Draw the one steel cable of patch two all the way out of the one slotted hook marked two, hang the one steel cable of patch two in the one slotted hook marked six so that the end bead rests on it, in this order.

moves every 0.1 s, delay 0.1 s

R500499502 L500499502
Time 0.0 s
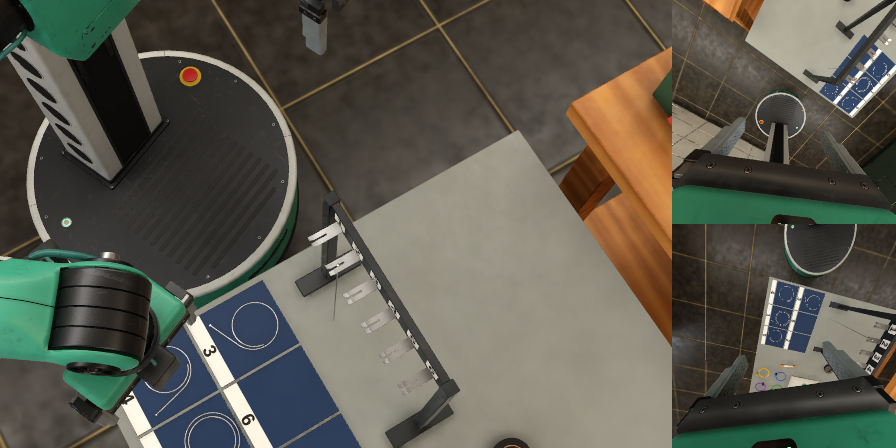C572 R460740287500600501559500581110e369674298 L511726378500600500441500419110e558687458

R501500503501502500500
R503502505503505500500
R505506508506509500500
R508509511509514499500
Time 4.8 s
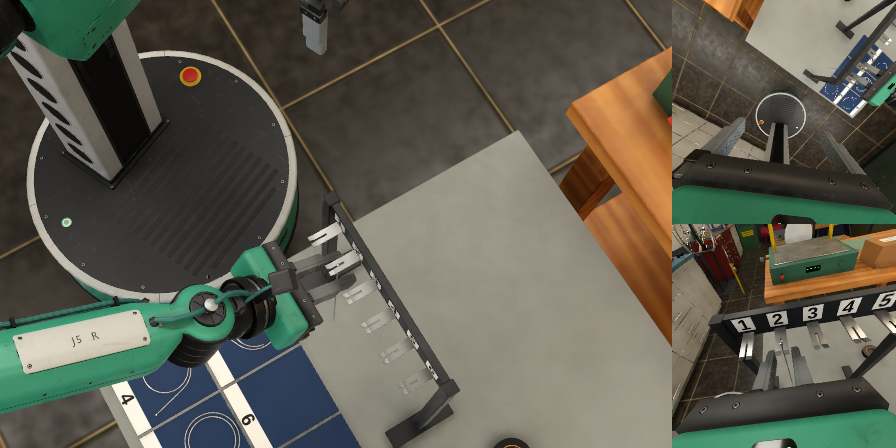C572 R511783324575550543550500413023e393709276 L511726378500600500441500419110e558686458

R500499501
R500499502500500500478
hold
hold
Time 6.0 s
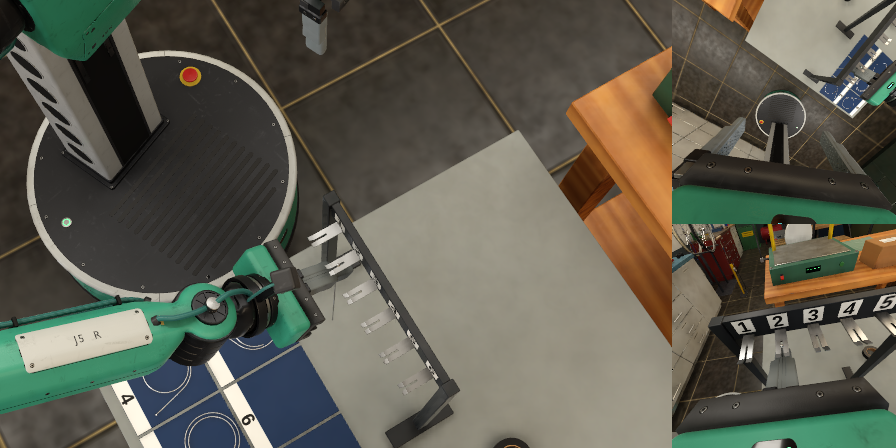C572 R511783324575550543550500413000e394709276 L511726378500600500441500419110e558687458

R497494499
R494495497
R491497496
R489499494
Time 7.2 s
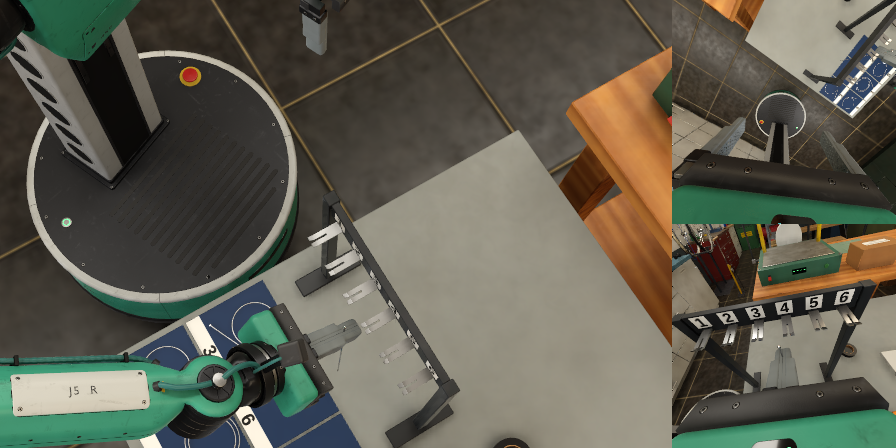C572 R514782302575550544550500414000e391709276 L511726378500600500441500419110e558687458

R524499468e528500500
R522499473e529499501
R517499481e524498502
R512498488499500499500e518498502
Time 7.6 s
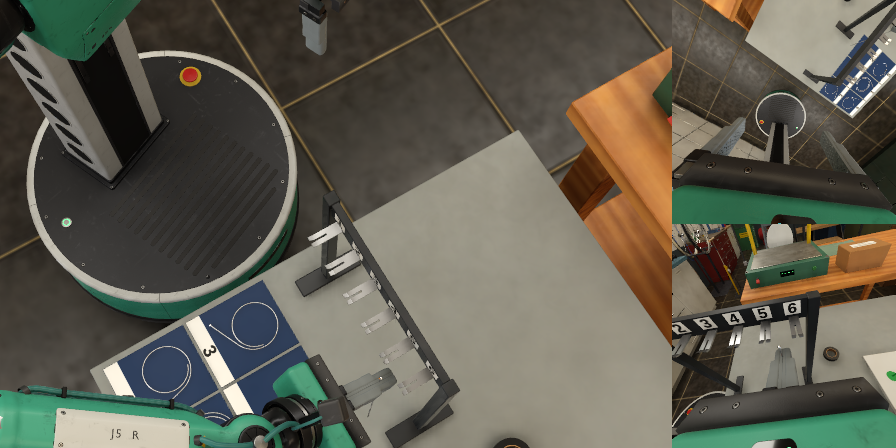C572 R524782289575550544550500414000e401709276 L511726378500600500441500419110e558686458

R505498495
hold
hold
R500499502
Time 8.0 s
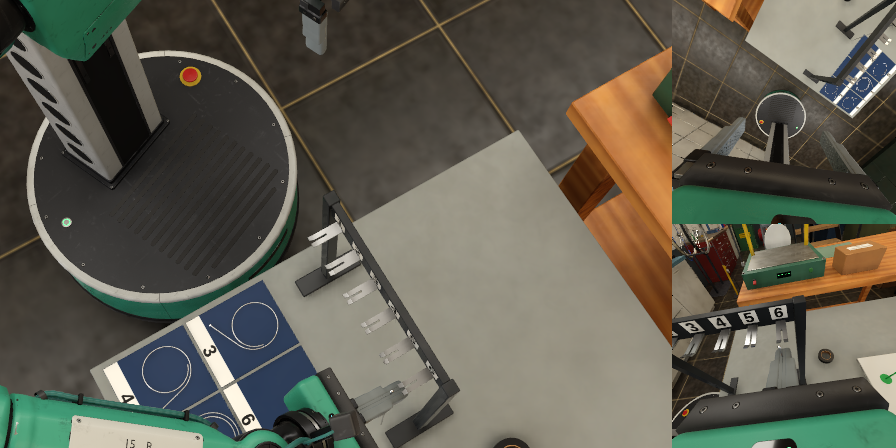C572 R526782286575550544550500414000e405708276 L511726378500600500441500419110e558686458

hold
hold
hold
hold
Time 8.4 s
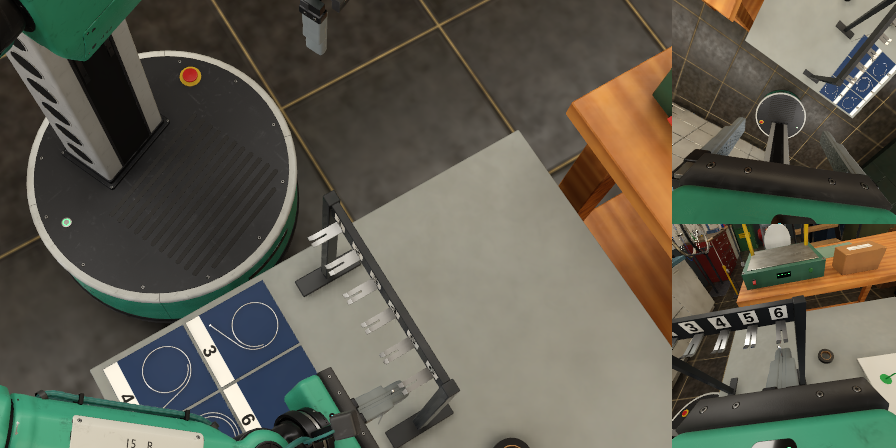C572 R526782286575550543550500414000e405708276 L511726378500600500441500419110e558686458

hold
hold
hold
hold
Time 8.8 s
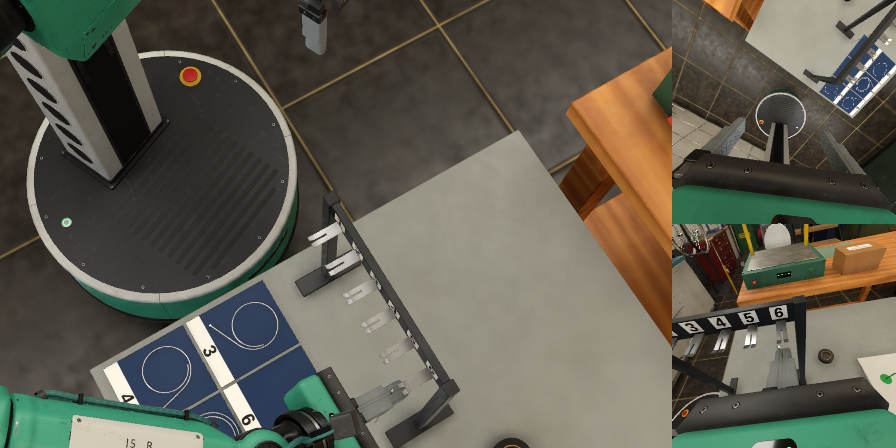C572 R526782286575550543550500414000e405708276 L511726378500600500441500419110e558686458

hold
hold
hold
R501499500
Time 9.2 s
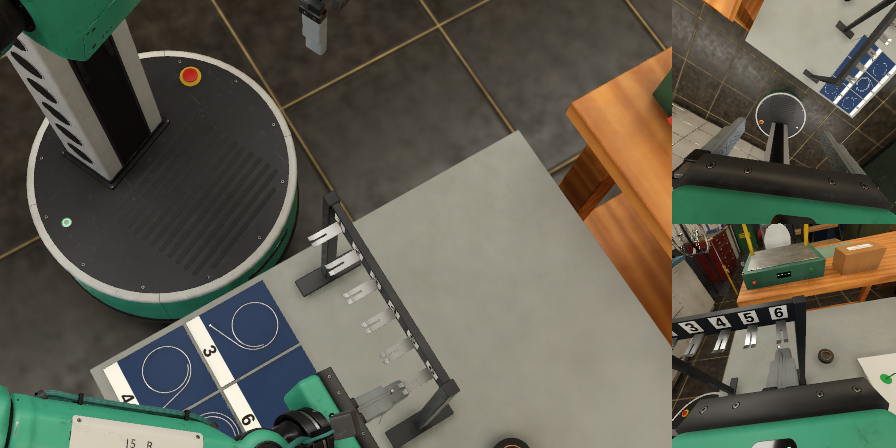C572 R526782286575550543550500414000e405708276 L511726378500600500441500419110e558686458

R503499500
R506499502
R507499505
R508499506
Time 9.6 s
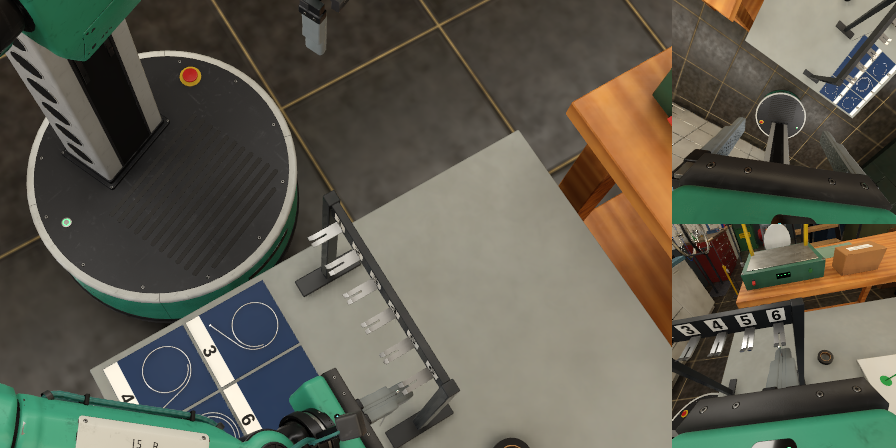C572 R528782286575550544550500414000e407709276 L511726378500600500441500419110e558686458

R508499507
R507500506
R505501505
R502502503
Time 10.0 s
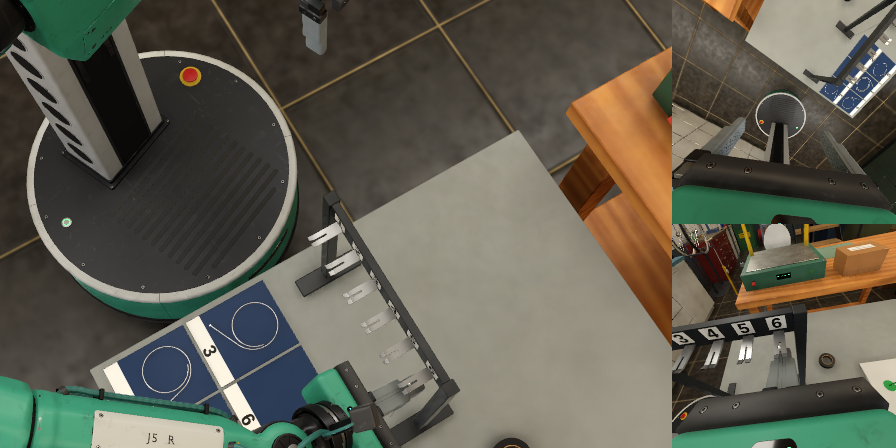C572 R531783288575550544550500414000e410709277 L511726378500600500441500419110e558686458

R501502502
hold
hold
R499499502
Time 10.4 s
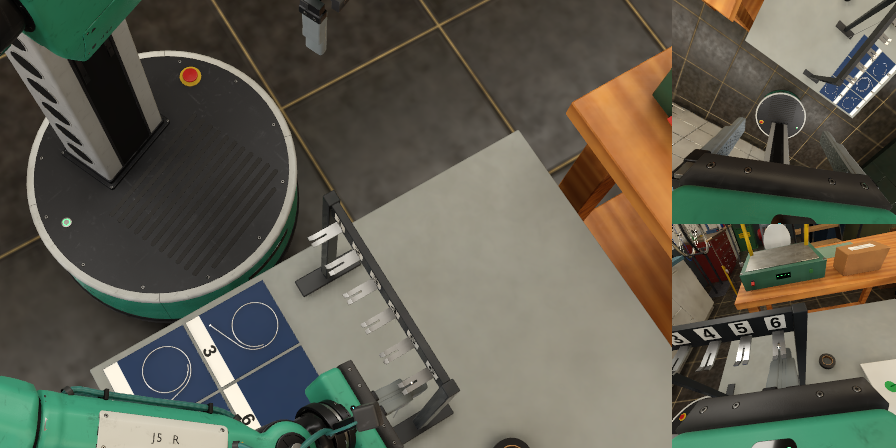C572 R532783288575550543550500414000e411710276 L511726378500600500441500419110e558686458

hold
hold
R499499501500500500522
hold
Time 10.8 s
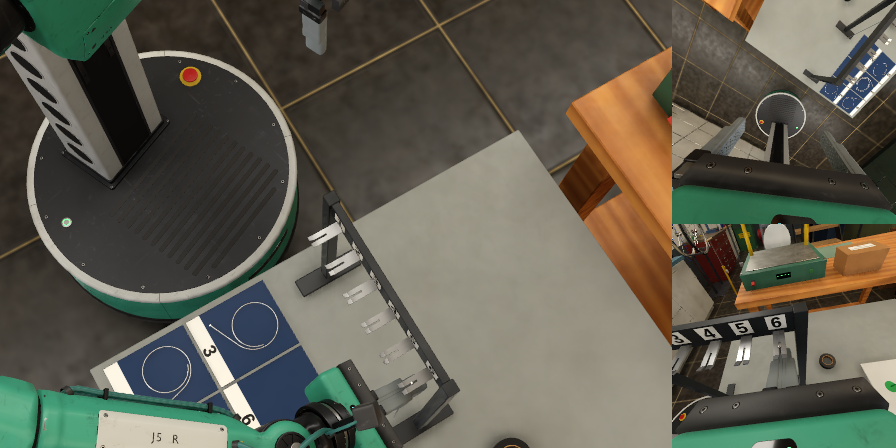C572 R531783289575550543550500414000e411710276 L511726378500600500441500419110e558686458

hold
hold
hold
R497498500
R492497497
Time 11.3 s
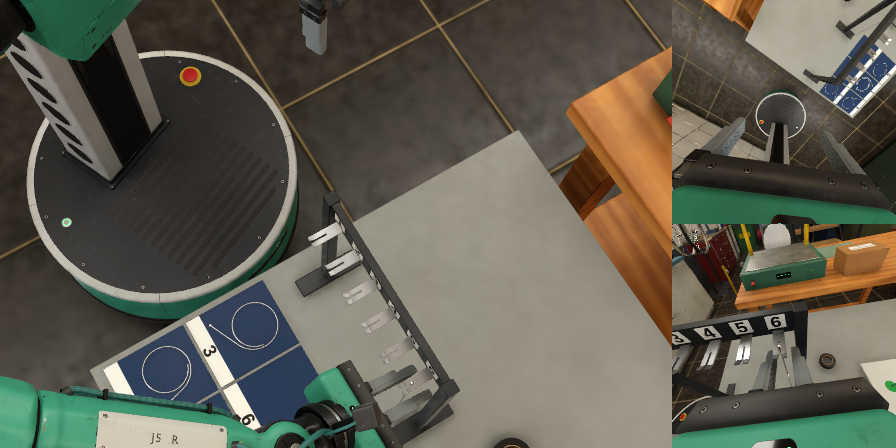C572 R531784288575550543550500414022e410710276 L511726378500600500441500419110e558686458

R482492491
R473486485
R467481481e473486502
R466479480e473486503
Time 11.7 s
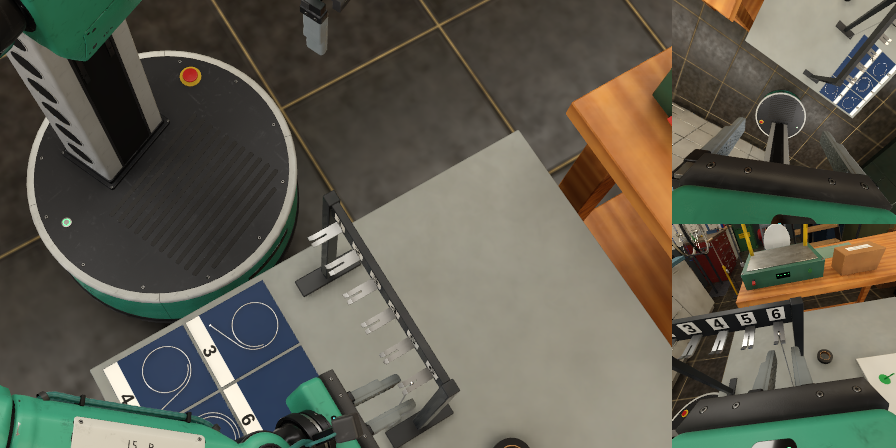C572 R525781285575550543550500414022e403708276 L511726378500600500441500419110e558686458

R472481484e478492502
R480487489
R490493495
hold
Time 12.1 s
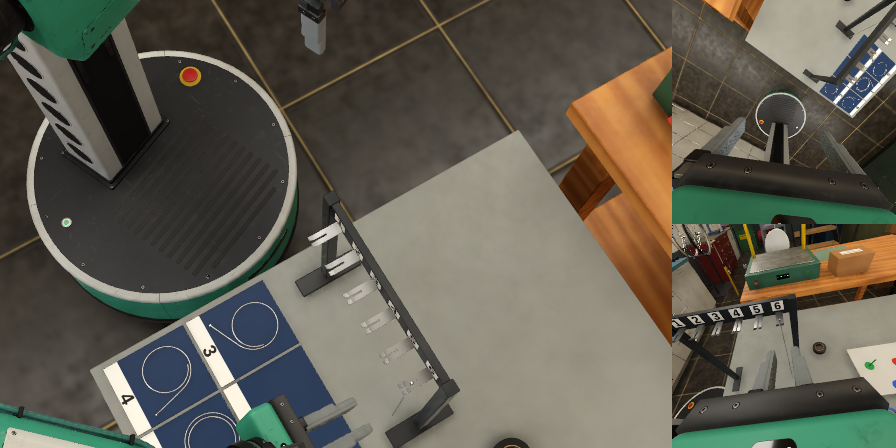C572 R513774278575550544550500414022e392704277 L511726378500600500441500419110e558686458

hold
hold
hold
hold
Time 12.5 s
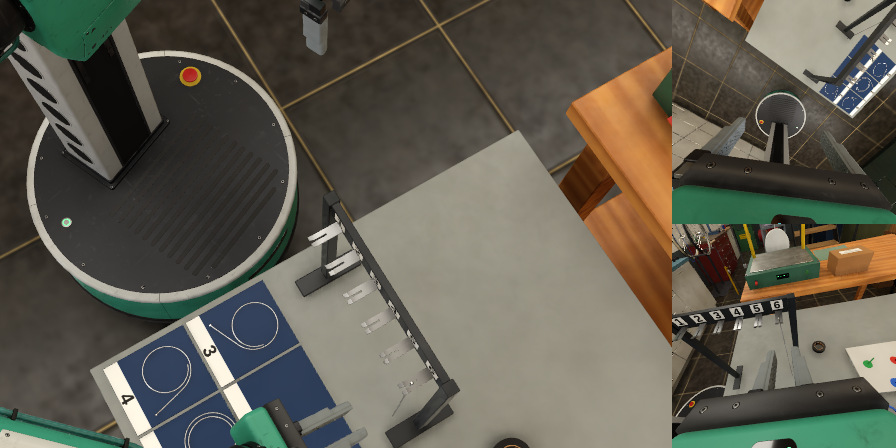C572 R512774277575550544550500414022e392704278 L511726378500600500441500419110e558686458

hold
hold
hold
hold
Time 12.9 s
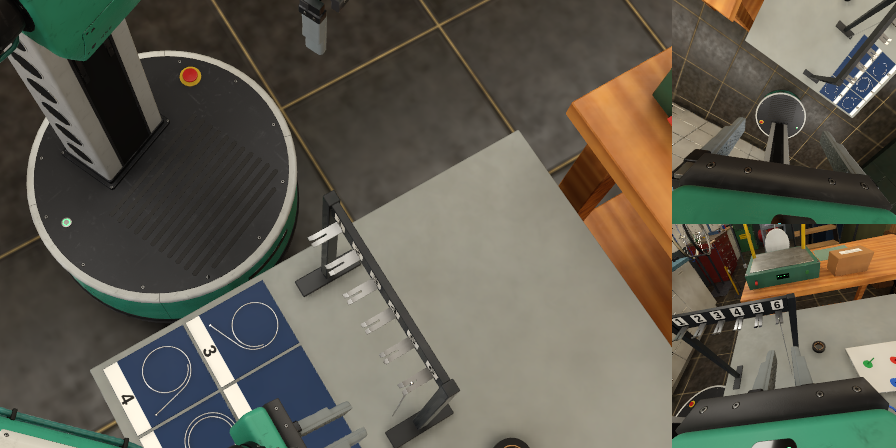C572 R512774277575550544550500414022e392704278 L511726378500600500441500419110e558686458

hold
hold
hold
hold
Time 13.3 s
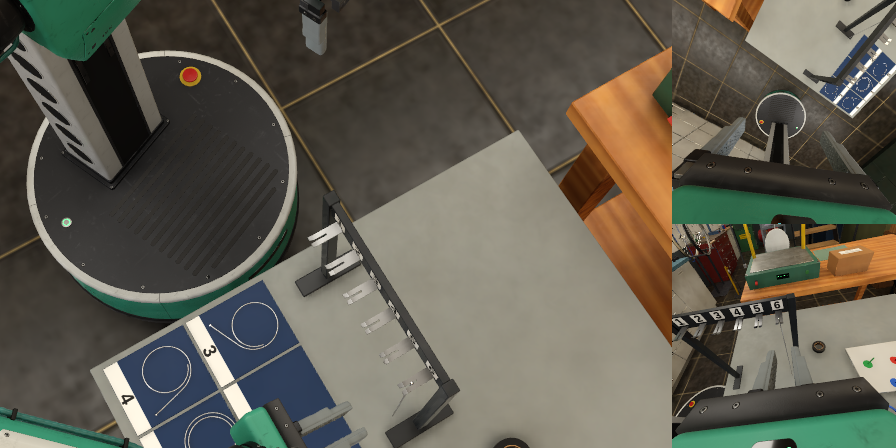C572 R512774277575550544550500414022e392704278 L511726378500600500441500419110e558686458

done
